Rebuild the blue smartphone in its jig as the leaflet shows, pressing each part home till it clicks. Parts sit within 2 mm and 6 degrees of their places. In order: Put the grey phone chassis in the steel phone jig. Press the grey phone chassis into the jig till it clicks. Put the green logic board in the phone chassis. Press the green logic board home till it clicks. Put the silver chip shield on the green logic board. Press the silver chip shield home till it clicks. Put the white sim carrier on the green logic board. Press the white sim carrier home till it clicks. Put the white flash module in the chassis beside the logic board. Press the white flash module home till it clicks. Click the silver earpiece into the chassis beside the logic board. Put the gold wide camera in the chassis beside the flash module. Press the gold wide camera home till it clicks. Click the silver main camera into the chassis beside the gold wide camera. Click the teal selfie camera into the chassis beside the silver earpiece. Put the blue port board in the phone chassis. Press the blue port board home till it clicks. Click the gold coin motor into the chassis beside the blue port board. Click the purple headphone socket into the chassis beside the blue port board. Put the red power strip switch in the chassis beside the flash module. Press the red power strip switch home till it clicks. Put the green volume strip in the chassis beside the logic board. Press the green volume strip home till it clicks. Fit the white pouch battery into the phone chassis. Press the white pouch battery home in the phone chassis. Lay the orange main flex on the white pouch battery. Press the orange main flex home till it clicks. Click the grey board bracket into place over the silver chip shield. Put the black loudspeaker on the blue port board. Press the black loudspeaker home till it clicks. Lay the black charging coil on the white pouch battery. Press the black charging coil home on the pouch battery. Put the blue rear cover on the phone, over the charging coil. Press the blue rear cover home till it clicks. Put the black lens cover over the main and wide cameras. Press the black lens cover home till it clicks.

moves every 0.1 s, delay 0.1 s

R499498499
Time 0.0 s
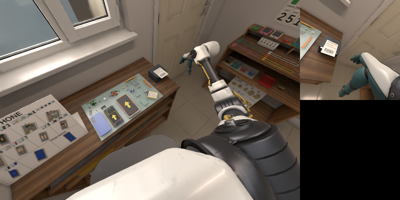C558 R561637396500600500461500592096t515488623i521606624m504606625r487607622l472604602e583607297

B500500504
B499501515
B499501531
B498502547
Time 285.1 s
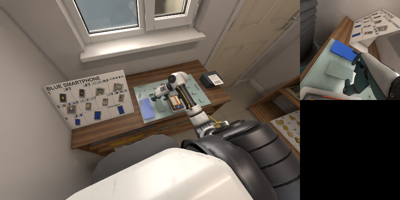C558 R518670349500600500401500488032t515515608i516579609m506544574r490540566l478539559e565628280

R494495505500497500500t501504498i501495499
R488493513500494500500
R479493525500489499500t500502500i500501500
R473497534500486499500t500504499i500497499
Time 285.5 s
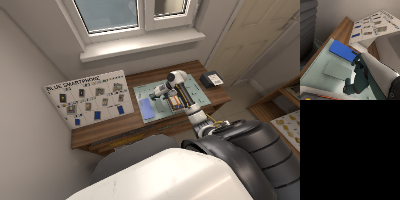C558 R516668352500600500401500483026t516518607i516575608m506544574r490540566l478539559e558628286

R470506536500484499500t500502500i500498500
R473516533500485499500t501503499i501495499
R480522522501489499500t501506499i501493498m500500497r500500497l501500498
R489522512501494500500t500499500i500501500m500500501r500500501l501500500
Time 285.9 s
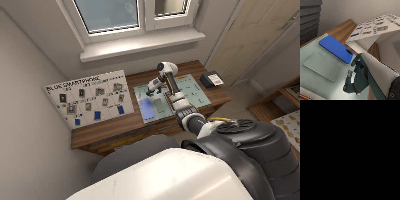C558 R506672365501600499407501464022t516521606i517572607m506544574r490540566l478539559e538621300

R497517503r500500501
R499509501
hold
R499499499
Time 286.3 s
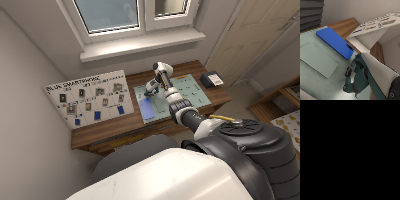C558 R504678367501600500408501461024t516520606i517574607m506544575r490540566l479539559e536619303

hold
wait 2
R499500499
R498502500501499499500
R498504500
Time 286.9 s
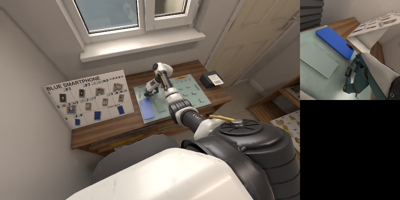C558 R504679367501600500408501461024t516520606i517574607m506544575r490540566l479539559e535619303

R499504500
R500503499
R499501499
hold
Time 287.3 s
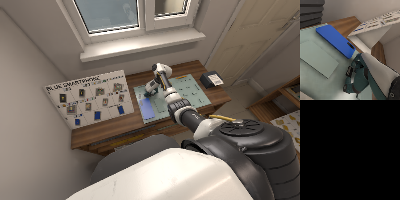C558 R503681367502600501408502460024t516520606i517574607m506544575r490540566l479539559e535619303

hold
hold
Rt501511500i501489501
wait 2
Rt500499499i500499499
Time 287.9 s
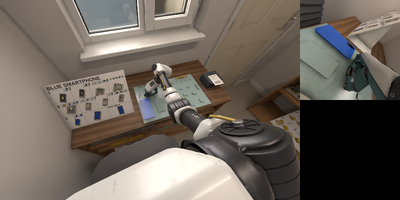C558 R503680368501600501408502460016t517525608i517568608m506544575r490540566l479539559e534619303

R501501499t500500498i501497498m500500498r500500498l500500499
Rt500501498m500500497r500500497l500500497
Rt500503499i500496499m500500497
Rm500500497r500500497
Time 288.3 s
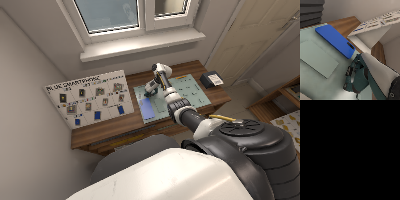C558 R503681367502600501408502460017t517524606i518568607m506544572r490540564l479539557e534618303

Rm500500497r500500497l501500498
Ri501496499m500500497l501501498
Rm500500497r500500497l500501498
hold
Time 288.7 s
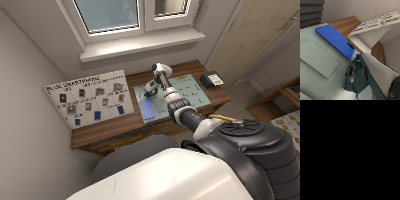C558 R503681368502600501408502460017t517524607i517568607m507544569r490540561l479540555e534619303

Rm500500497r500501498l500500498
R500498498
R500497498
R500495498m500501499r499501499l500501499
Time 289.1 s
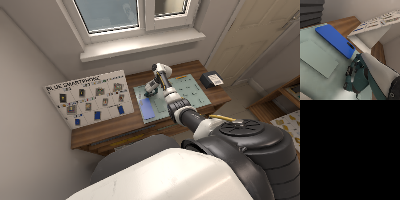C558 R503680367502600501408502460017t517524607i518568607m507544566r490541558l479540553e535619303

R500492499
R500490499
hold
hold
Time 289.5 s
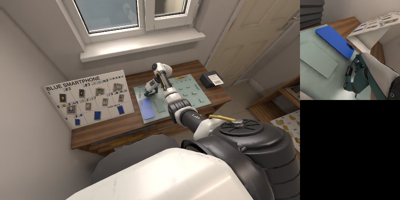C558 R503678367502600501408502460017t517524607i518568608m507545565r490542558l478541552e535619302

hold
R502490498
R506482496500501500500
R516477490
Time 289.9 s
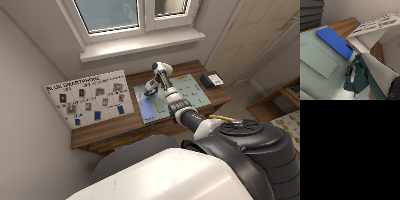C558 R505675367502600501408502461017t517524607i518568608m507545565r490542558l478541552e537620302

R527478482499502500500
R538485476499502500500
R544492472500503500500
R546498471500503500500
